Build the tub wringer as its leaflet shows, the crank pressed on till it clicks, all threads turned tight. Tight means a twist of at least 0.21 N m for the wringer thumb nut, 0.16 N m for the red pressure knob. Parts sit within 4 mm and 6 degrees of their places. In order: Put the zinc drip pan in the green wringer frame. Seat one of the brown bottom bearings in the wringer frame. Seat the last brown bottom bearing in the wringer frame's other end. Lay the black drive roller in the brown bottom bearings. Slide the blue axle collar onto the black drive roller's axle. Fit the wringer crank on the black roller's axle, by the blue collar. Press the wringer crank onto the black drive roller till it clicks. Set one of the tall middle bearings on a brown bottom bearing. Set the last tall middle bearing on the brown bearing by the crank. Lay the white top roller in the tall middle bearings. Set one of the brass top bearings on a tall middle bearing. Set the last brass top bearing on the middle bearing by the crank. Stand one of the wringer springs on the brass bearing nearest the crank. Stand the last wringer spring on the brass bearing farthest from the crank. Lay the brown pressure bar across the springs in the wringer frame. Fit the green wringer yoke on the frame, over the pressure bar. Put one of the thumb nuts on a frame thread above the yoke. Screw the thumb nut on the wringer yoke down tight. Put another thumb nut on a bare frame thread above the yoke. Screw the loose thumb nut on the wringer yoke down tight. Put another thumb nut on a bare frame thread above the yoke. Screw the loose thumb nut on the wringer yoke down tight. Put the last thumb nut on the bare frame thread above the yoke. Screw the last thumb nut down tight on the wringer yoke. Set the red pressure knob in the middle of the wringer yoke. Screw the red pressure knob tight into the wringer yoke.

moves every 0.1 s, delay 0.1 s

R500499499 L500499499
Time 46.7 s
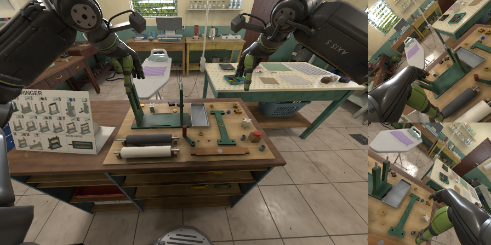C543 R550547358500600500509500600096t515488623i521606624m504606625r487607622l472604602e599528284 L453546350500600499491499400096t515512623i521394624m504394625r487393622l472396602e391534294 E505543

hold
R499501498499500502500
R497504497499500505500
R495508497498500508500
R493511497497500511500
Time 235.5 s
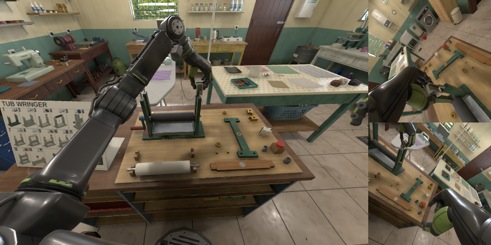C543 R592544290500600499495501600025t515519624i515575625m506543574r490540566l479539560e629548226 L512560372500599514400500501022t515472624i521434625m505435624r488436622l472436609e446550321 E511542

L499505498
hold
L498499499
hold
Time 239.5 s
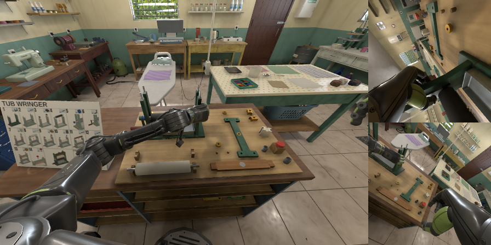C543 R592543291500600499495501600025t515519624i515575625m506543574r490540566l479539560e629548227 L513593371497538592400494499026t514474624i522433626m504433625r487439621l472436609e420589309 E511542

Lt501505500m500496500r500491501l500491500
Lt501503500i499498500r500493501
hold
hold
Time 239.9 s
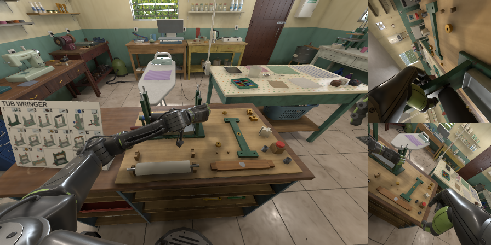C543 R592543291500600499495501600025t515519624i515575625m506543574r490540566l479539560e629548227 L513593371497538592400493499036t515479624i522427625m504428625r487429621l472426609e420589309 E511542

hold
Rt500498501i500502501 Lt500499500
Rt500492502i501509502m499501512r500499505l501499501
Rt500482501i503518501m498512532r499501524l501497513
Rt501475499i505525499m498540547r497526550l499509537
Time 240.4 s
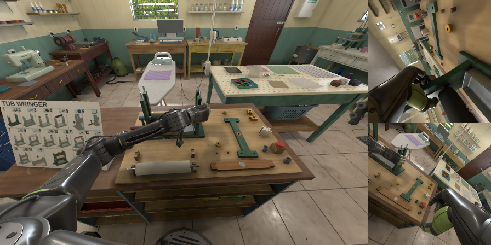C543 R592543291500600499495501600034t514514626i516582627m506543582r490539569l479538561e629548227 L513593371497538592400493499036t515479624i521428626m504428625r487427622l472425609e420589309 E511542

Rt501477497i504517498m498559536r497554549l493542546
Ri503511498m500542518r498563528l491562529
Rm500523501l494551506
Rm500511499r501518498l499527493
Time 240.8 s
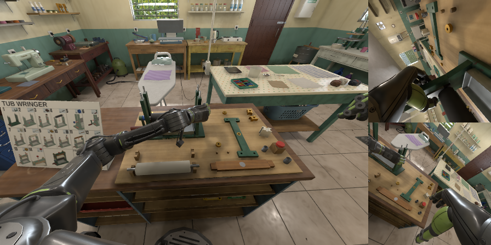C543 R592543291500600499495501600096t515489623i520601626m504597626r487596624l472587609e629548227 L513593371497538592400493499035t515478624i521428626m504428625r487427622l472425609e420589309 E511542

Rr500506499l501511495
Rr500503499
Rm500501500
Ri500502499
